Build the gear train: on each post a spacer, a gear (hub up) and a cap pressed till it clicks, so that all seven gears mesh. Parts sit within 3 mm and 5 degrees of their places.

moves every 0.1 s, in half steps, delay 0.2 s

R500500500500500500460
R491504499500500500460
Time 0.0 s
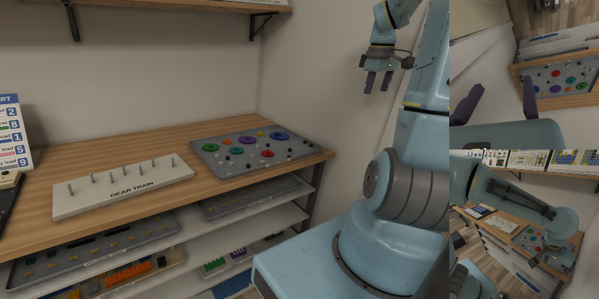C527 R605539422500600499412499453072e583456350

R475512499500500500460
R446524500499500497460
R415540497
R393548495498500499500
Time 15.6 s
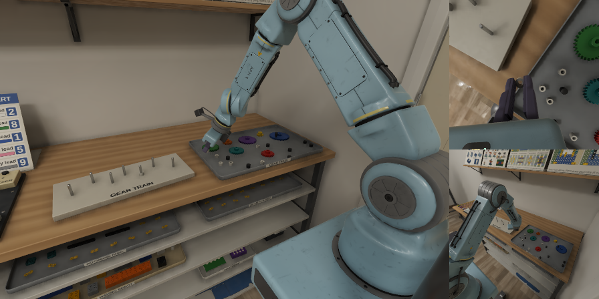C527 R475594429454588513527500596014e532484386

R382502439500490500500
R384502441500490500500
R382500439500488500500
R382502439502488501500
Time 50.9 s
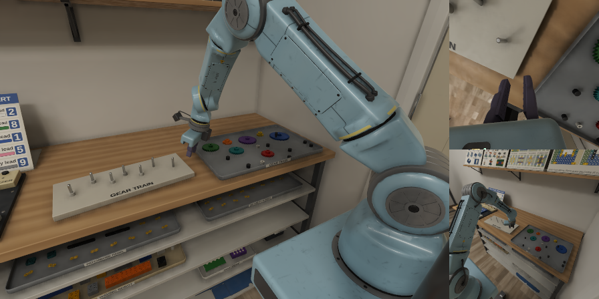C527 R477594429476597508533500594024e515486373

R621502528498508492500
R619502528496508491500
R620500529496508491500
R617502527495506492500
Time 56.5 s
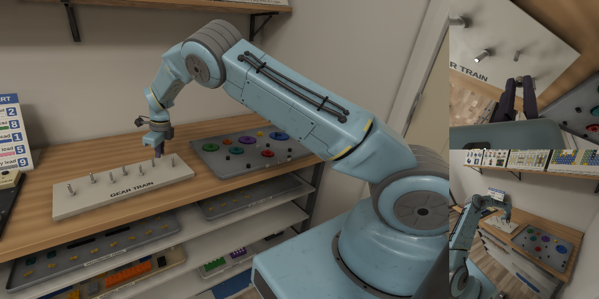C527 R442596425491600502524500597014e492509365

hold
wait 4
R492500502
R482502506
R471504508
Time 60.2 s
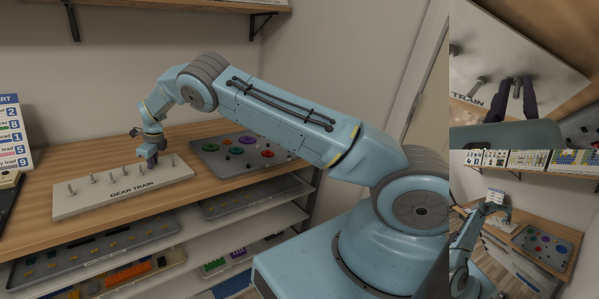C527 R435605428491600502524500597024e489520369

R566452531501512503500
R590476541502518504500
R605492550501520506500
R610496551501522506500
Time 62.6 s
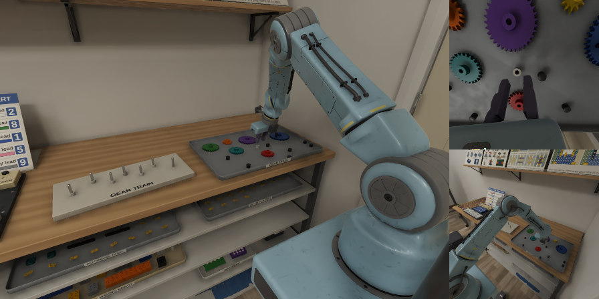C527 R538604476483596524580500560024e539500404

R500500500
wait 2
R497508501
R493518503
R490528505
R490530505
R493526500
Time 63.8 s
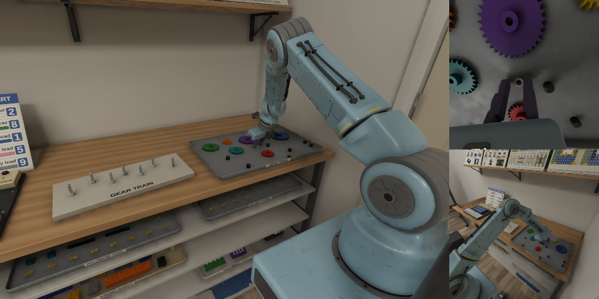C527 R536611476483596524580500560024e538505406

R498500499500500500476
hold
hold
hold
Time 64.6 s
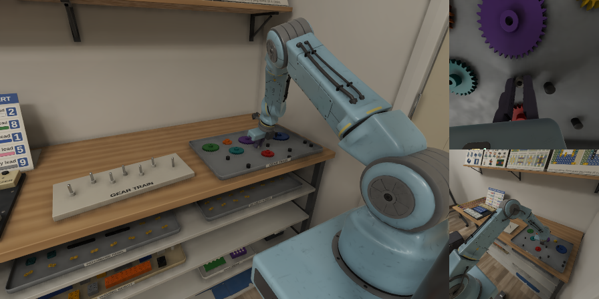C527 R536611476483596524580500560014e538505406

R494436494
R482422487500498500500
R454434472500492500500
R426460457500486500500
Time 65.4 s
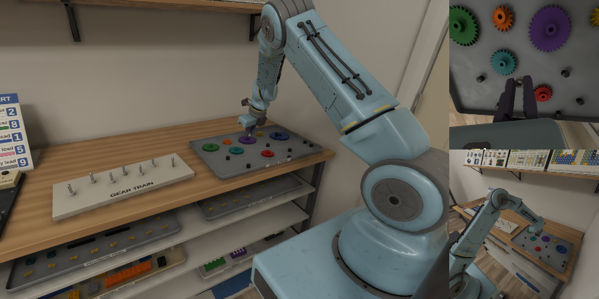C527 R519594465480595522573500568014e528491391

R394502432497480501500
R389502432499478502500
R389502432500478500500e460500459
R390502430500478500500
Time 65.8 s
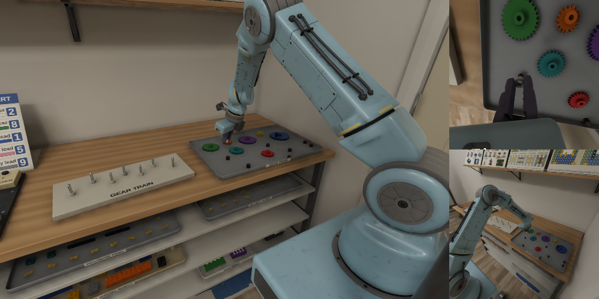C527 R492594449476596517560500580014e518490381

R394502432500480500500
R394502435500480500500
R410502445500484500500
R431502455500486500500
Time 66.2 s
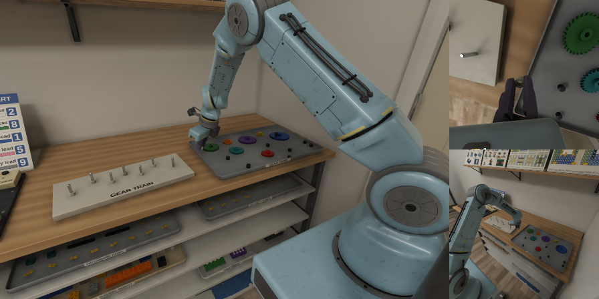C527 R471595436474596514549500587014e508492372

R453502469499490502500
R471500482501494503500
R486500492
R497500498500500500500
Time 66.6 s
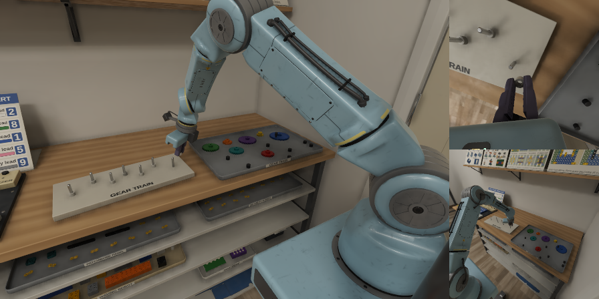C527 R458595427473596511540500592014e503494367

hold
hold
R500500500
hold
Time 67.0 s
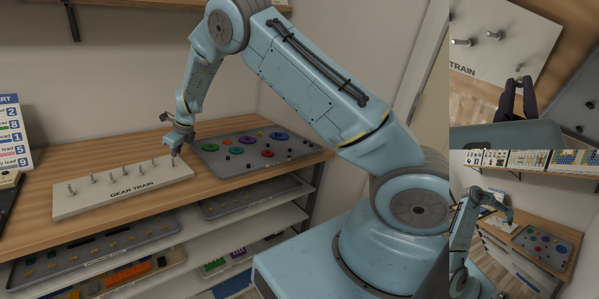C527 R457595427473595512540500592014e503494367

hold
R492502502
R483506504
R481508505
R483506504
R492506502
R497510501
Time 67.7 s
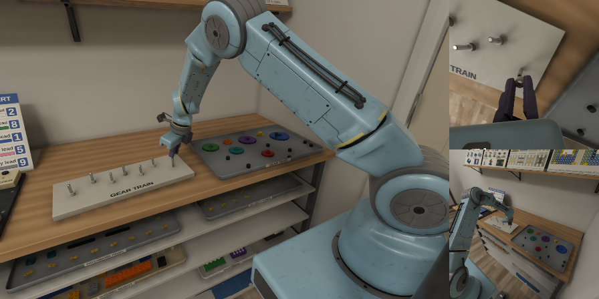C527 R454596427473596511540500592014e501497367

R500518500
R500524500
R500532500
R500540500
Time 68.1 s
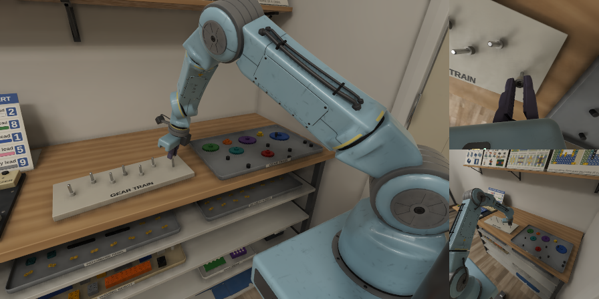C527 R453599427473595512540500592014e500499368

R500534500
R502522501
R500510500
R500504500
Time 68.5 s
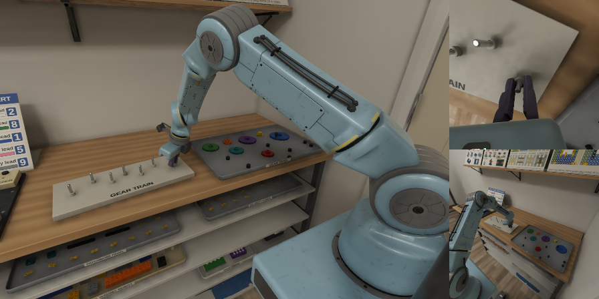C527 R453607427473595512540500592014e499502371

hold
hold
R501500503500500500510
hold
R501500503
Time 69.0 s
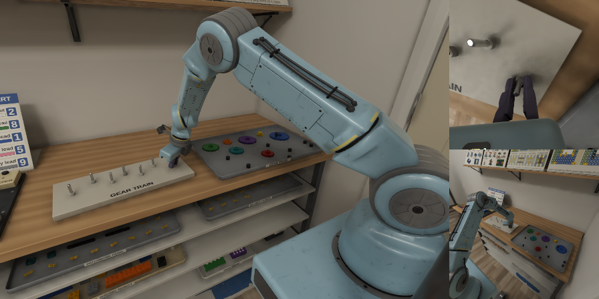C527 R453607428473595512540500592014e499503371

hold
hold
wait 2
R502484501
R503466502
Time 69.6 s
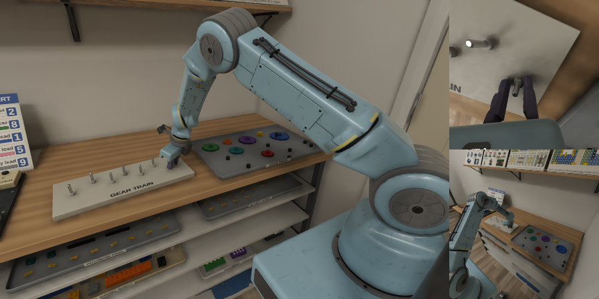C527 R453607428473595512540500592024e499503371

R516446505
R535438512502502501503
R567450525502504504500
R592476530501504506500
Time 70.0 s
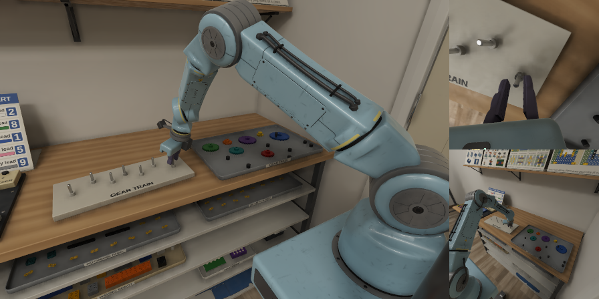C527 R455599429472595512540500592024e503496369

R608492538501504506500
R611498537503506507500
R614500540504506505500
R618500542504506505500
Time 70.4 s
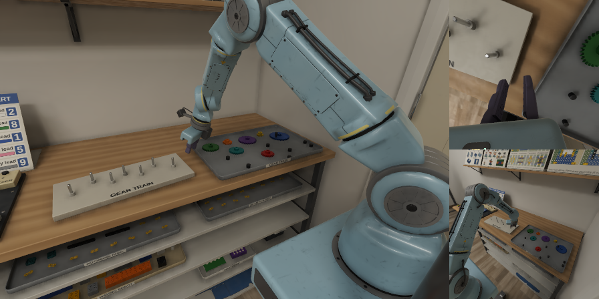C527 R475594436469594514543500590027e518487377

R612500539503506507500
R617500539503506507500e600484547
R617498539503506507500e599490542
R617500539501506506500e595494537
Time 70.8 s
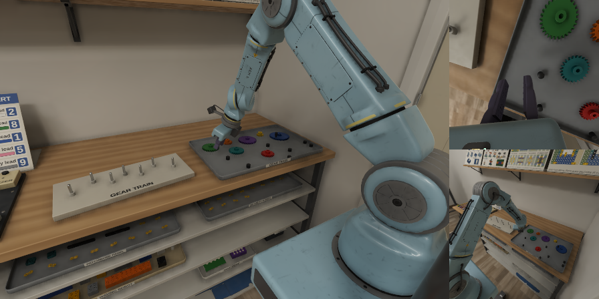C527 R500594444465592519547500588027e538482387

R616500541501504506500e589498531
R616500541503504507500
R612502539504506505500
R603506535504506505500
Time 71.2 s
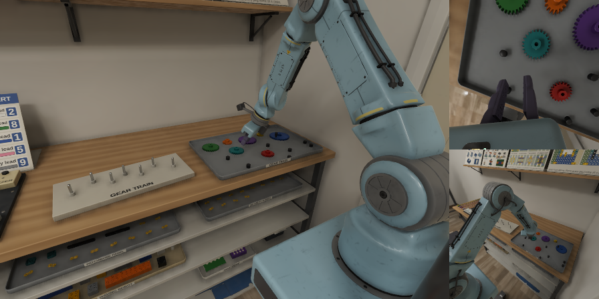C527 R525594453462590522550500586027e557482395

R579524528502504504500
R554540519501502503500
R526538511
R510526504
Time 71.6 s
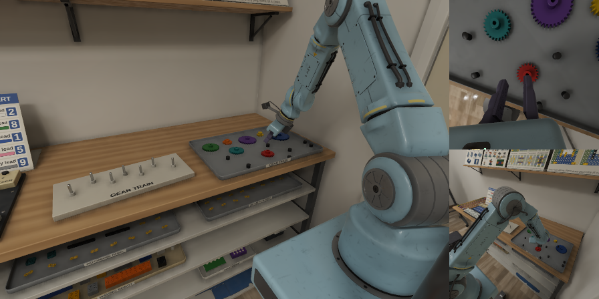C527 R545597459460588525553500585027e570486400

R503514499
hold
hold
hold
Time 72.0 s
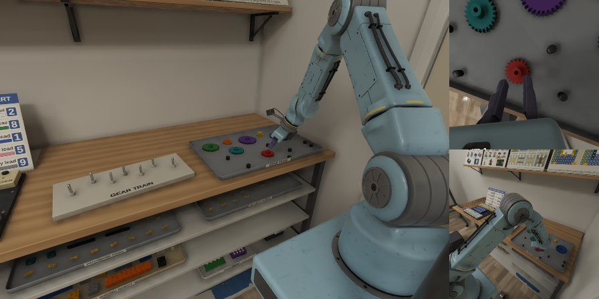C527 R548602460460588525553500585027e572489403

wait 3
R493506503
R488514504
R483524504
R483528504
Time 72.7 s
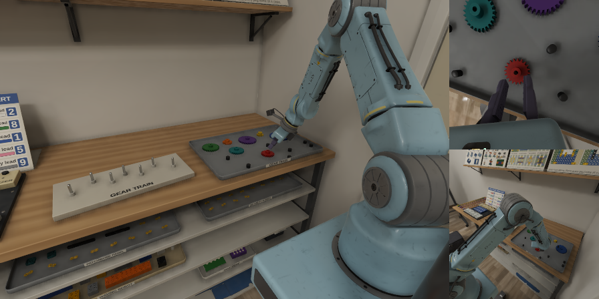C527 R547603461460588525553500585027e572490403

R489524503502502501500
R494516499
R499508497500500500500
hold
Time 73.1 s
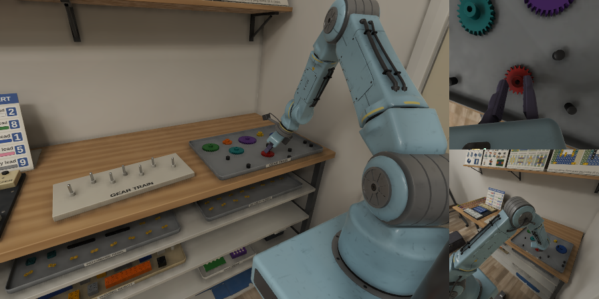C527 R544608461459588526554500584027e573493406

hold
hold
R500500500500500500473
hold
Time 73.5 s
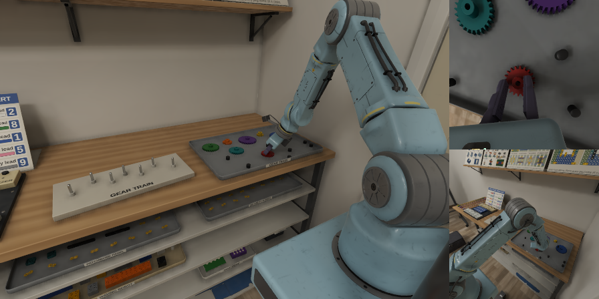C527 R544609461459588526554500584027e573493406

hold
hold
hold
hold
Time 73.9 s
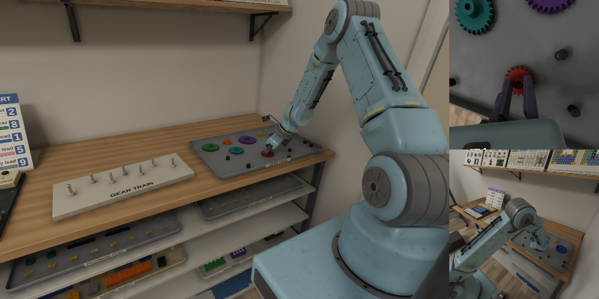C527 R544609461459588526554500584019e573493406

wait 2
R500482500
R500462500
R491436495
R477420488500498500500
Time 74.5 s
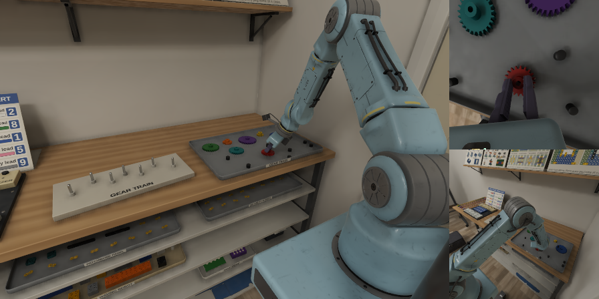C527 R544605461459588526554500584019e571491404

R447436472500494500500
R418462457500490500500
R399486447500490500500
R388496441500488500500
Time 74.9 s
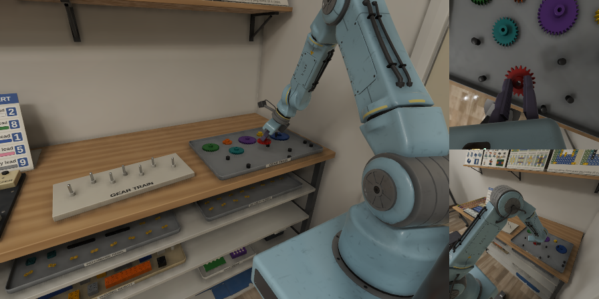C527 R533592455458588524550500586019e563481395

R382502439500488500500
R382502439500488500500
R387502440500488500500e448500482
R384502441500488500500e443502482
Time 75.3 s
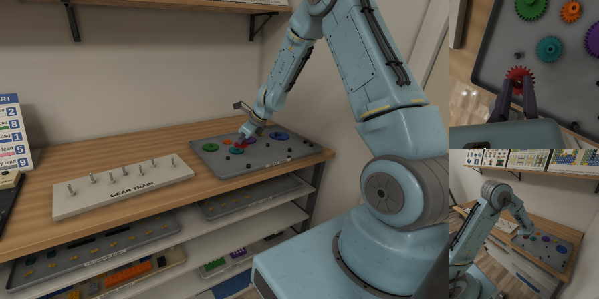C527 R508591442457588520542500591019e551479390

R382502439500486500500
R382500437500486500500
R383500438500488500500
R382500439500488500500
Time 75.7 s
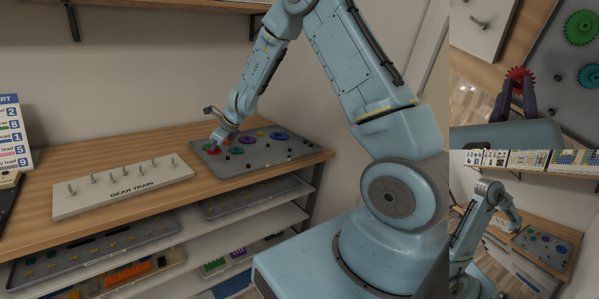C527 R483592429455588516533500594019e537480385

R385502439500488500500
R385500439499488502500
R383500438500488500500
R383502438500488500500
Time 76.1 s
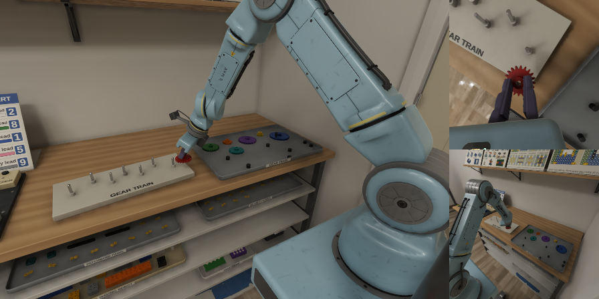C527 R457592416453588512525500597019e519484374

R383502438500486500500
R384500441502488501500
R382500439502488501500
R383502438500488500500
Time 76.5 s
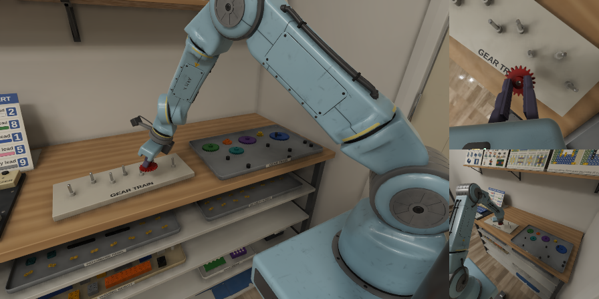C527 R432592403453588507516500599019e502491361

R387502440500488500500
R388500441499488502500
R407500450501490503500
R424500460502492501500
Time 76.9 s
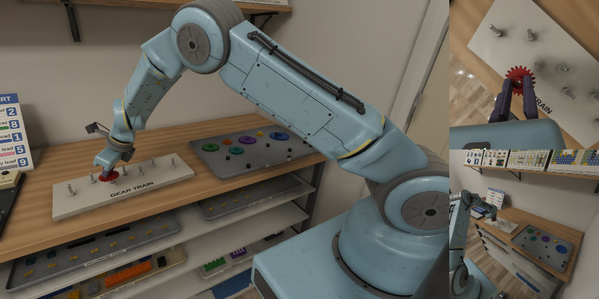C527 R407593389453588503507500600019e488504349

R448500473500494500500
R468502483
R487500494499498502500
hold
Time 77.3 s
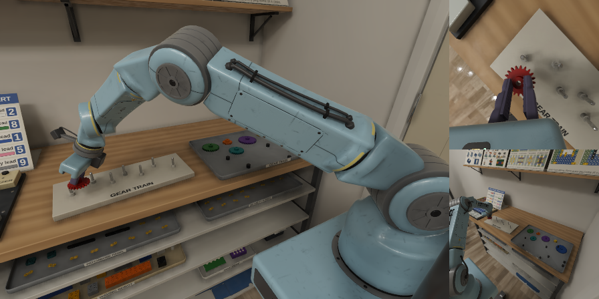C527 R395593383452588501502500600019e482512344

hold
hold
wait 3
R490502505
R480502509
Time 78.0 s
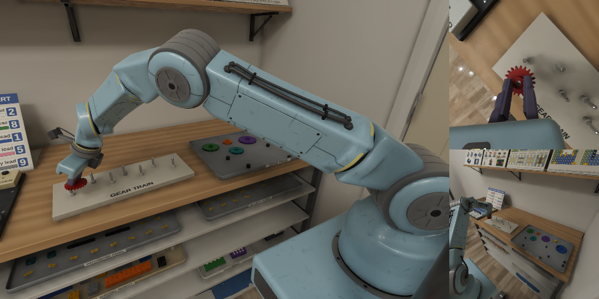C527 R394593382452588500501500600019e482513345

R470506514
R465504516
R471506513
R483504508
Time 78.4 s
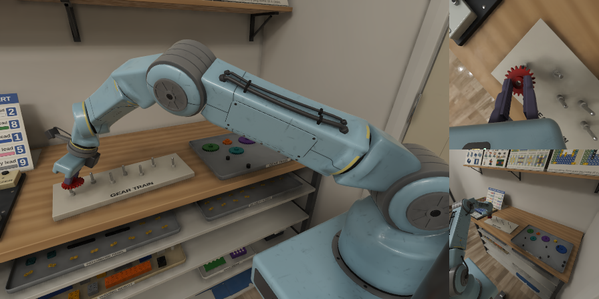C527 R389594384452588500501501600019e480521347

R491506504
R497510501
R500514500
R500512500
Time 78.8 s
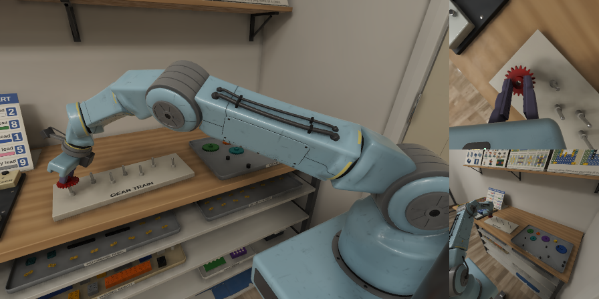C527 R386595386452588500501500600019e479525348

hold
hold
hold
R499514502
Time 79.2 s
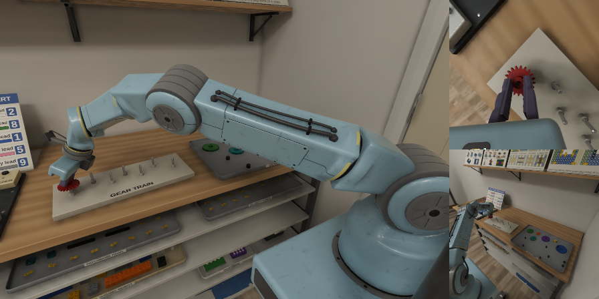C527 R386597386452588500501501600019e478526348

R499526502
R499528502
R499520502
R499514502
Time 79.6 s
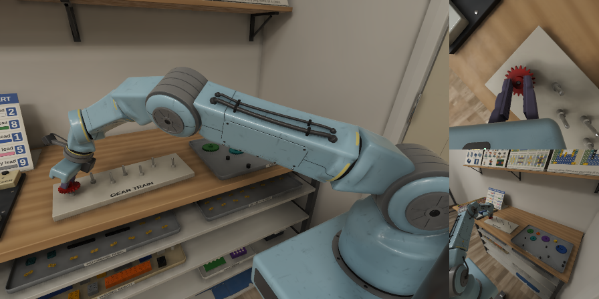C527 R386600386452588500501500600019e478528349

hold
hold
R500500504501500498510
R499500506501500498509
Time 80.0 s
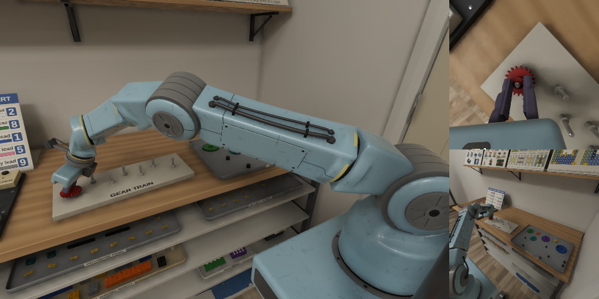C527 R386602386452588500501501600019e478529349

hold
hold
R500498500
hold
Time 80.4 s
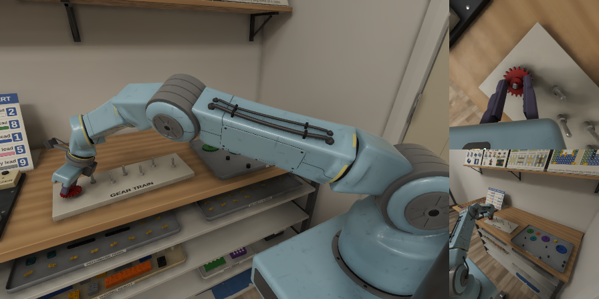C527 R386602387453588501501500600028e478530349

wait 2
R502484501
R509466505500502500500
R531458519500508500500
R555462536500516500500
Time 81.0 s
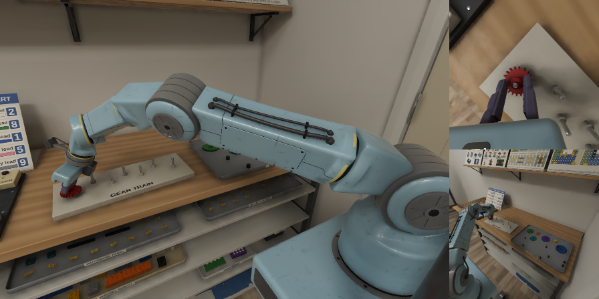C527 R386600387452588501501500600028e478527349

R582474553500524500500
R600492566499528497500
R610500572499530497500
R610500572499530497500
